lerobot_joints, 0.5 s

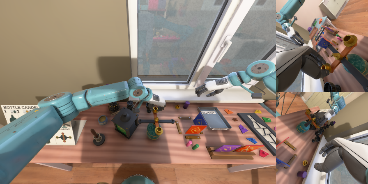R joints 61 66 -45 85 105 -73 -76, 521 -380 268, 28 -4 -96, 16 99 0, 35, tips 15 22 124, 21 71 125, 4 72 126. L joints 76 11 -81 90 69 -53 -20, 468 -104 207, 22 -5 -97, 2 100 -5, 21, tips 15 -27 125, 21 -62 126, 4 -64 126. Torso joints 310. Base. Head 0 44. Camera 150 0 649, 72 0 -69, 0 -100 0
{"right_j1.pos": 60.6, "right_j2.pos": 66.1, "right_j3.pos": -45.0, "right_j4.pos": 85.3, "right_j5.pos": 105.2, "right_j6.pos": -72.7, "right_j7.pos": -76.0, "right_grip.pos": 36, "right_thumb_x.pos": 15.0, "right_thumb_y.pos": 22.2, "right_thumb_z.pos": 124.1, "right_index_x.pos": 21.2, "right_index_y.pos": 71.5, "right_index_z.pos": 125.4, "right_middle_x.pos": 4.2, "right_middle_y.pos": 71.9, "right_middle_z.pos": 125.5, "left_j1.pos": 75.7, "left_j2.pos": 11.4, "left_j3.pos": -80.5, "left_j4.pos": 89.8, "left_j5.pos": 68.9, "left_j6.pos": -53.2, "left_j7.pos": -19.7, "left_grip.pos": 22, "left_thumb_x.pos": 14.8, "left_thumb_y.pos": -26.7, "left_thumb_z.pos": 124.7, "left_index_x.pos": 21.0, "left_index_y.pos": -61.6, "left_index_z.pos": 125.9, "left_middle_x.pos": 4.4, "left_middle_y.pos": -64.5, "left_middle_z.pos": 125.5, "t1.pos": 310.2, "forward.pos": 0.0, "left.pos": 0.0, "turn_left.pos": 0.0, "pan.pos": 0.0, "tilt.pos": 43.8}

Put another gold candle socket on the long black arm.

{"right_j1.pos": 65.3, "right_j2.pos": 60.6, "right_j3.pos": -45.8, "right_j4.pos": 79.8, "right_j5.pos": 102.3, "right_j6.pos": -76.6, "right_j7.pos": -75.4, "right_grip.pos": 37, "right_thumb_x.pos": 15.1, "right_thumb_y.pos": 22.1, "right_thumb_z.pos": 124.0, "right_index_x.pos": 21.2, "right_index_y.pos": 71.7, "right_index_z.pos": 125.4, "right_middle_x.pos": 4.2, "right_middle_y.pos": 71.5, "right_middle_z.pos": 125.1, "left_j1.pos": 80.1, "left_j2.pos": 16.1, "left_j3.pos": -76.4, "left_j4.pos": 96.4, "left_j5.pos": 73.5, "left_j6.pos": -58.7, "left_j7.pos": -18.2, "left_grip.pos": 33, "left_thumb_x.pos": 14.7, "left_thumb_y.pos": -23.8, "left_thumb_z.pos": 124.8, "left_index_x.pos": 21.0, "left_index_y.pos": -70.1, "left_index_z.pos": 125.9, "left_middle_x.pos": 4.4, "left_middle_y.pos": -70.0, "left_middle_z.pos": 125.5, "t1.pos": 310.2, "forward.pos": 0.0, "left.pos": 0.0, "turn_left.pos": 0.0, "pan.pos": 0.0, "tilt.pos": 43.8}
